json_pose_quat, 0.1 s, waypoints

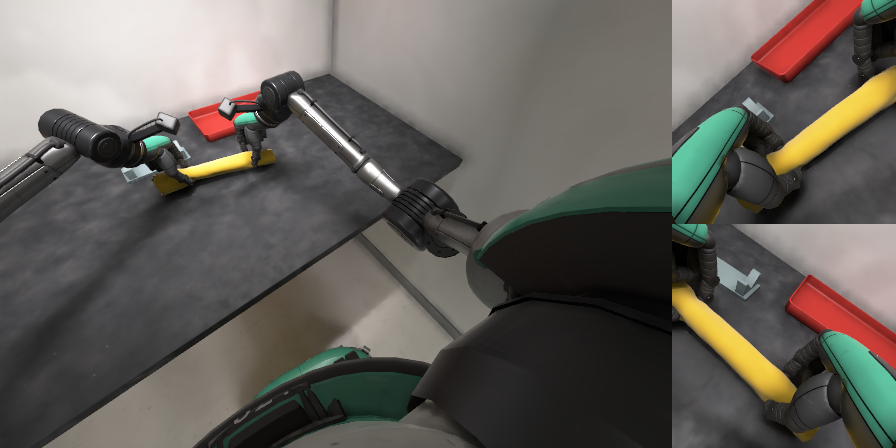R 640 -94 891, -4 18 -98, 96 29 1, 15, tips 18 26 126, 15 65 127, 6 45 62, -10 43 55, -22 42 50. L 631 59 891, -2 -19 -98, -99 17 -2, 8, tips 20 -33 123, 14 -68 126, 7 -45 63, -10 -43 56, -22 -42 51. Base. Camera 116 -37 1298, 49 -31 -82, -47 -88 5
{"right": {"position": [0.640, -0.094, 0.891], "rotation": [0.072, -0.592, -0.801, -0.060], "gripper": 0.015, "thumb": [0.018, 0.026, 0.126], "index": [0.015, 0.065, 0.127], "middle": [0.006, 0.045, 0.062], "ring": [-0.010, 0.043, 0.055], "little": [-0.022, 0.042, 0.050]}, "left": {"position": [0.631, 0.059, 0.891], "rotation": [0.066, 0.640, -0.763, 0.066], "gripper": 0.008, "thumb": [0.020, -0.033, 0.123], "index": [0.014, -0.068, 0.126], "middle": [0.007, -0.045, 0.063], "ring": [-0.010, -0.043, 0.056], "little": [-0.022, -0.042, 0.051]}, "base": [0.000, 0.000, 0.000]}

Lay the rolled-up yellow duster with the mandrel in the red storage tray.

{"right": {"position": [0.646, -0.095, 0.917], "rotation": [0.069, -0.590, -0.802, -0.062], "gripper": 0.000, "thumb": [0.016, 0.041, 0.122], "index": [0.018, 0.048, 0.122], "middle": [0.006, 0.045, 0.063], "ring": [-0.010, 0.044, 0.055], "little": [-0.021, 0.041, 0.051]}, "left": {"position": [0.637, 0.059, 0.918], "rotation": [0.065, 0.640, -0.763, 0.068], "gripper": 0.000, "thumb": [0.021, -0.072, 0.102], "index": [0.024, -0.020, 0.100], "ring": [-0.010, -0.044, 0.055], "little": [-0.021, -0.041, 0.051]}}
